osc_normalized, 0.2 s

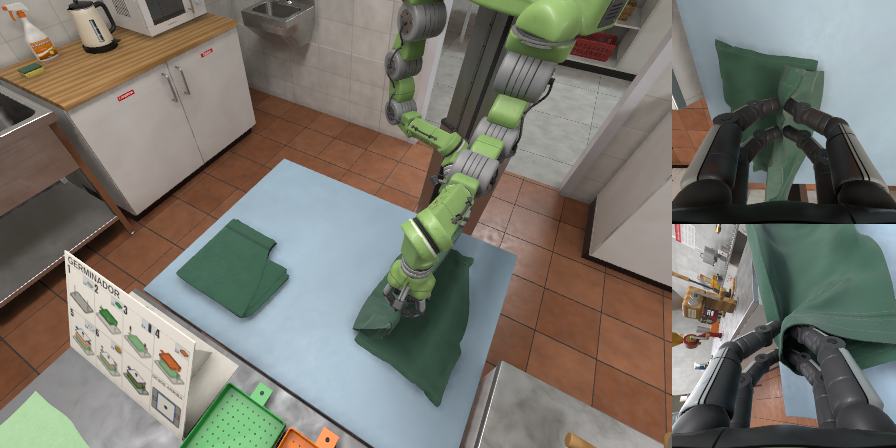R 227 270 967, 49 75 -44, 17 -58 -79, 0, tips 20 -8 148, 18 6 148, -18 6 148, -18 -9 148. L 563 434 1042, 1 1 -100, 49 -87 -1, 0, tips 19 5 146, 18 -11 145, -18 -8 145, -18 6 146. Base. Camera 881 665 1764, -32 -55 -77, -87 50 1

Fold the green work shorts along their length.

[-0.024, 0.077, -0.040, -0.084, -0.128, 0.089, 1.00, 0.000, 0.000, 0.000, 0.000, 0.000, 0.000, 0.000, 0.000, 0.000, 0.000, 0.000, 0.000, -0.039, 0.115, -0.071, 0.001, -0.010, -0.001, 1.00, 0.000, 0.000, 0.000, 0.000, 0.000, 0.000, 0.000, 0.000, 0.000, 0.000, 0.000, 0.000, 0.000, 0.000, 0.000]
